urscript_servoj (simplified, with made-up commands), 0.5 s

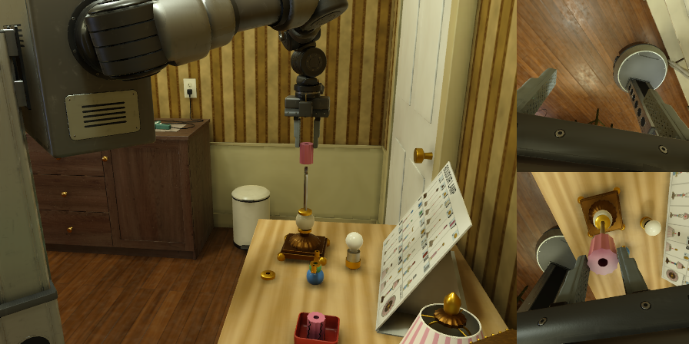R joints 102 2 -114 72 -71 19 -60, 591 -69 1080, 0 0 -100, 65 -76 0, 36. L joints 1 133 2 127 -63 35 136, 332 477 1273, 0 0 -100, 0 -100 0, 110. Torso joints 870. Base. Camera -174 -912 1364, 56 77 -31, 81 -59 -1
right: servoj([1.7872, 0.0424, -1.9973, 1.2638, -1.2384, 0.3298, -1.0544])
right: rq_move(172)
left: servoj([0.0200, 2.3144, 0.0435, 2.2218, -1.1053, 0.6072, 2.3787])
left: rq_move(0)
set_torso([0.870])
set_base([0.000, 0.000, 0.0000])

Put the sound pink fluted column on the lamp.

right: servoj([1.7667, 0.0404, -2.0033, 1.2594, -1.2264, 0.3134, -1.0533])
right: rq_move(178)
left: servoj([0.0197, 2.3141, 0.0430, 2.2210, -1.1054, 0.6070, 2.3778])
set_base([0.000, 0.000, 0.0002])
